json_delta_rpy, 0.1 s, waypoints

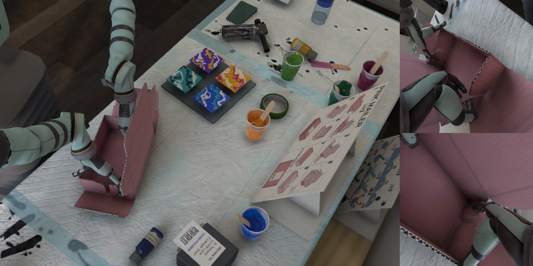R 445 -163 48, -23 -23 -95, 97 -12 -21, 81, tips -4 -23 94, 21 110 89, 2 112 90. L 476 48 39, 24 27 -93, -12 96 24, 11, tips 14 -23 90, 15 -56 91, 6 -36 63. Base. Camera 818 -623 1089, -11 56 -82, 96 26 5

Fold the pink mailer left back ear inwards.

{"right": {"position": {"x": 2.2, "y": -1.4, "z": -5.3}, "rotation": {"roll": -0.2, "pitch": 0.6, "yaw": 0.0}, "thumb": {"thumb_x": 4.1, "thumb_y": 6.4, "thumb_z": 4.4}, "index": {"index_x": -3.0, "index_y": -0.2, "index_z": 0.5}, "middle": {"middle_x": 5.2, "middle_y": -1.5, "middle_z": 1.2}}, "left": {"position": {"x": -0.4, "y": 0.2, "z": 33.0}, "rotation": {"roll": -0.3, "pitch": 0.8, "yaw": -0.3}, "thumb": {"thumb_x": 0.1, "thumb_y": 0.2, "thumb_z": 0.1}, "index": {"index_x": -0.6, "index_y": 0.1, "index_z": 0.0}, "middle": {"middle_x": 0.0, "middle_y": 0.0, "middle_z": 0.1}}}
